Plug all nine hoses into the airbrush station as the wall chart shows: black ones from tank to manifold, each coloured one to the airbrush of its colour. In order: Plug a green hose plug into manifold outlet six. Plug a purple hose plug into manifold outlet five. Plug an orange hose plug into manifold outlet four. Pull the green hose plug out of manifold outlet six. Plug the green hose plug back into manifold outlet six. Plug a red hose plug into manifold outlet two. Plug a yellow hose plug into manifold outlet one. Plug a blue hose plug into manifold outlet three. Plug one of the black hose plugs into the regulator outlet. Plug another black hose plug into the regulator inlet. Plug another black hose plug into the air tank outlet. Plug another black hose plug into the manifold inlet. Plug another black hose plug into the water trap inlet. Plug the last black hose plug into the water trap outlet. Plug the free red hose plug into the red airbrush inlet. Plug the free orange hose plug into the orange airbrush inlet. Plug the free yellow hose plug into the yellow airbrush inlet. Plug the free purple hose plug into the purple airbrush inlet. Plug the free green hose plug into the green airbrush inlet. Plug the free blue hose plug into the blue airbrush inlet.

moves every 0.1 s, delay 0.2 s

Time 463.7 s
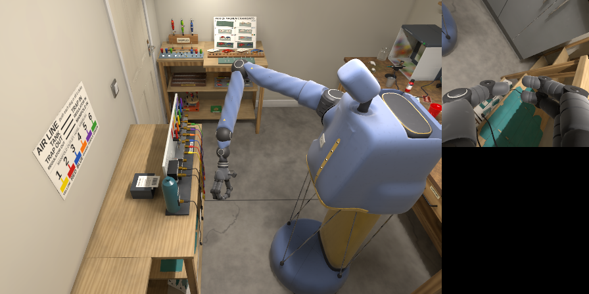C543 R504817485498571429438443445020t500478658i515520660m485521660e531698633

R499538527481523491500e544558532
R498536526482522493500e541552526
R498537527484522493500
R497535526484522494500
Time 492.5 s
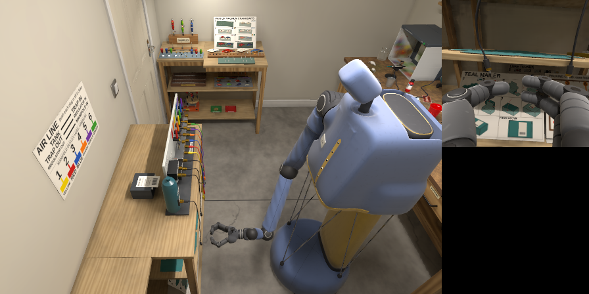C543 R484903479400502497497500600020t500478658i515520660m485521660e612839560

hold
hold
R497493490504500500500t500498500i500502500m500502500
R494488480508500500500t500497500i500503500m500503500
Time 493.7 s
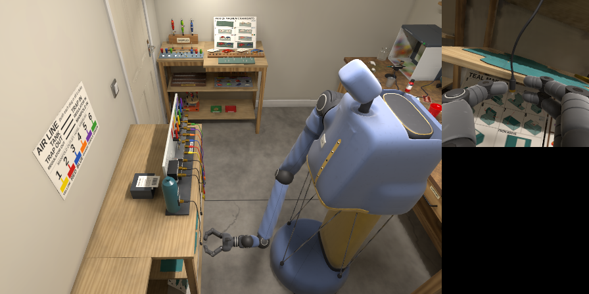C543 R474894462400502498498476597026t500475659i515523660m485524660e603837547

R494499500
hold
hold
hold
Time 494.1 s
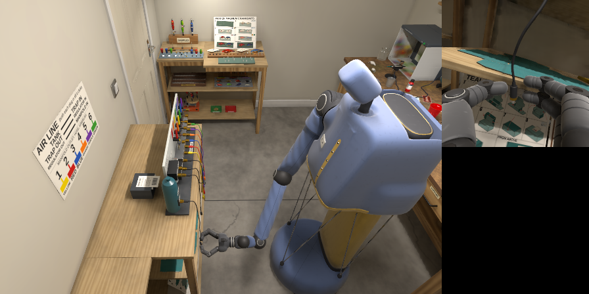C543 R469894461400502498497476597026t500475659i515523660m485524660e599836544

R499499498502501496500
R498499497503501493500
R499499498502501494500
hold
hold
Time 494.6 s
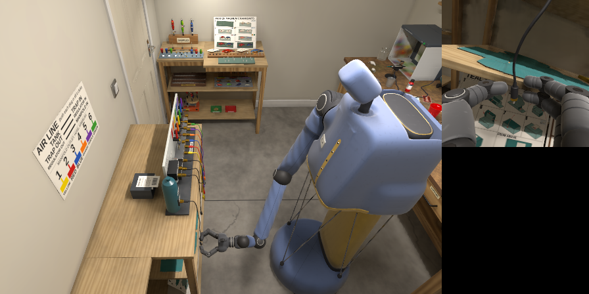C543 R469894461400507499497474597026t500475659i515523660m485524660e599836545

hold
hold
hold
hold
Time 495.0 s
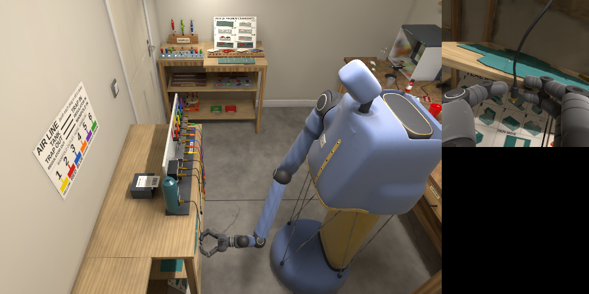C543 R469894461400509499497474596026t500475659i515523660m485524660e599836546

R500499500
hold
hold
hold
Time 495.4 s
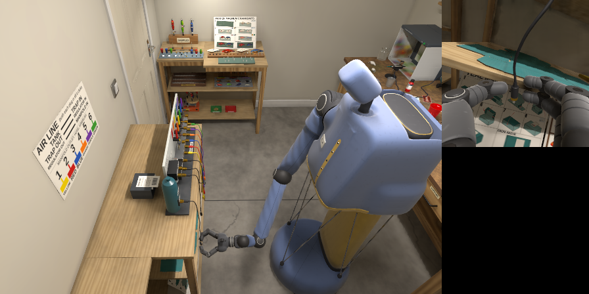C543 R469894461400509499497474596026t500475659i515523660m485524660e599836546

hold
hold
hold
hold
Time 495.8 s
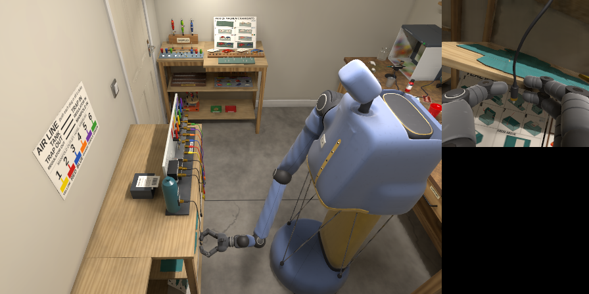C543 R469894461400509499497474596026t500475659i515523660m485524660e599836546

hold
Rt500506500i500496500m500495500
hold
Rt500506500i500496500
